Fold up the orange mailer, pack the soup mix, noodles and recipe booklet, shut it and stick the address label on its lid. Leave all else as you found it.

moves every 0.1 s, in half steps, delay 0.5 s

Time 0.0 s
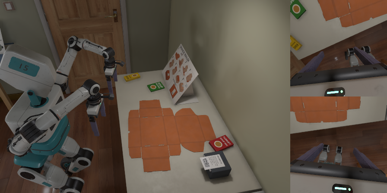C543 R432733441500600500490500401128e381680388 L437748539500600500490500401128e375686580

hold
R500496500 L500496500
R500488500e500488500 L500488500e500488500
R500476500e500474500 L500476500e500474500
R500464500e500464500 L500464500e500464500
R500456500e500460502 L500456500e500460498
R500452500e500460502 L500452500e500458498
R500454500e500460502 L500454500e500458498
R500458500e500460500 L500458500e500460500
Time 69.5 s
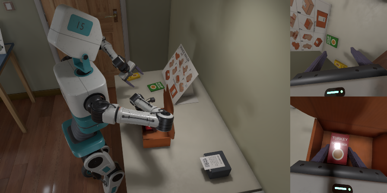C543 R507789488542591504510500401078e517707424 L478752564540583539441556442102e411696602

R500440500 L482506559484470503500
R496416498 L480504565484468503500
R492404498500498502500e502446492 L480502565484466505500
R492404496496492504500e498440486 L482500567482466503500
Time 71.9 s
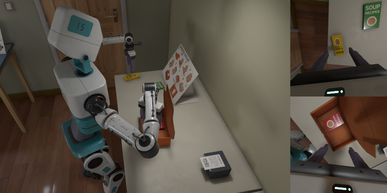C543 R502747453503600503588499452089e496693377 L461767622500600500542500409087e387703609

hold
hold
hold
hold
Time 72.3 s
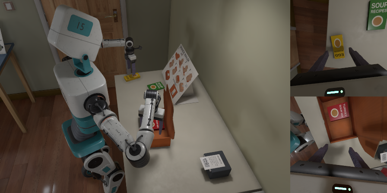C543 R502750442500600501597500475089e487695369 L461775622500600500545500411087e387706609

hold
hold
L500514500
L500532502
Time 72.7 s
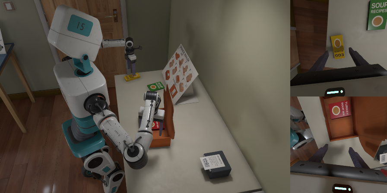C543 R502750441500600500598500478089e486696368 L461775622500600500545500411087e387706609

L500546502
L500552500
L500550500
L500542500
L500528500
L500516500
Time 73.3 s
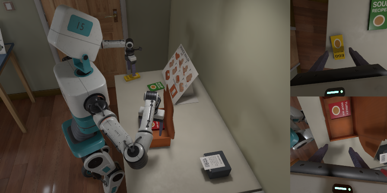C543 R502750441500600500598500478089e486696368 L461778622500600500545500411087e387707609

hold
hold
L500500500
hold
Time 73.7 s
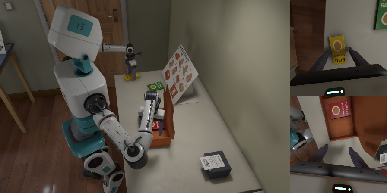C543 R502750441500600500598500478089e486696368 L461789622500600500545500411087e388711608

L500500500500500500467
hold
hold
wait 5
L500496500
